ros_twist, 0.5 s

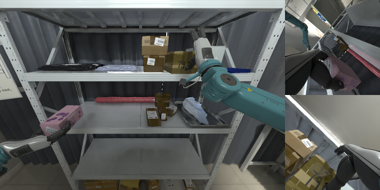R 594 -202 448, 100 0 0, 0 0 100, 96, tips 15 -27 115, 21 118 117, 4 119 118. L 469 365 152, 100 -1 9, 1 100 0, 69, tips 16 -6 125, 21 -89 126, 4 -90 125. Base. Head 0 22. Camera 137 0 424, 93 0 -37, 0 -100 0

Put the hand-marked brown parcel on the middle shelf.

right_twist: {linear: {x: 0.070, y: -0.001, z: 0.000}, angular: {x: 0.00, y: 0.00, z: 0.00}}
right_gripper: {position: 0.096}
right_thumb: {thumb_x: 0.002, thumb_y: 0.003, thumb_z: 0.002}
right_index: {index_x: 0.000, index_y: 0.000, index_z: 0.000}
right_middle: {middle_x: 0.000, middle_y: 0.000, middle_z: 0.000}
left_twist: {linear: {x: 0.000, y: 0.000, z: 0.000}, angular: {x: 0.00, y: 0.00, z: 0.00}}
left_gripper: {position: 0.054}
left_thumb: {thumb_x: 0.000, thumb_y: 0.000, thumb_z: 0.000}
left_index: {index_x: 0.000, index_y: 0.000, index_z: 0.000}
left_middle: {middle_x: 0.000, middle_y: 0.000, middle_z: 0.000}
cmd_vel: {linear: {x: 0.000, y: 0.000}, angular: {z: 0.000}}
head: {pan: 0.00, tilt: 0.00}
